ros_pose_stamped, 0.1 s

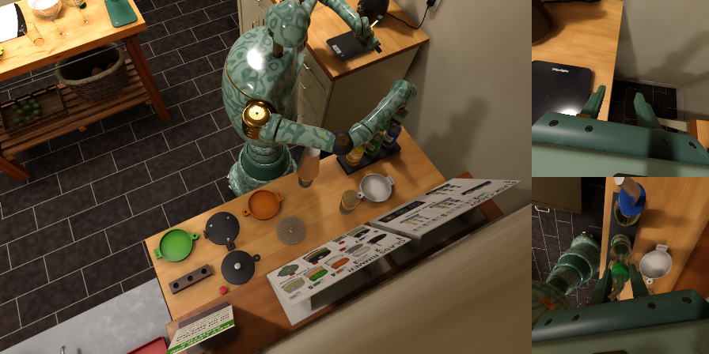R 519 10 255, -2 0 -100, 92 -38 -2, 29. L 407 505 201, 47 43 -77, 66 -75 -1, 51. Base. Camera 325 -921 1444, -14 41 -90, 95 32 0
right_pose: {position: {x: 0.5191, y: 0.0104, z: 0.2554}, orientation: {x: -0.831, y: -0.557, z: 0.008, w: 0.007}}
right_gripper: {position: 0.0288}
left_pose: {position: {x: 0.4073, y: 0.5046, z: 0.2007}, orientation: {x: -0.881, y: -0.331, z: -0.314, w: 0.126}}
left_gripper: {position: 0.0507}
base: {forward: 0.0000, left: 0.0000, turn_left: 0.000}

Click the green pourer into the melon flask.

right_pose: {position: {x: 0.5183, y: 0.0097, z: 0.2460}, orientation: {x: -0.831, y: -0.557, z: 0.008, w: 0.007}}
right_gripper: {position: 0.0005}
left_pose: {position: {x: 0.4074, y: 0.5043, z: 0.2006}, orientation: {x: -0.881, y: -0.331, z: -0.314, w: 0.126}}
base: {forward: 0.0001, left: 0.0002, turn_left: 0.001}
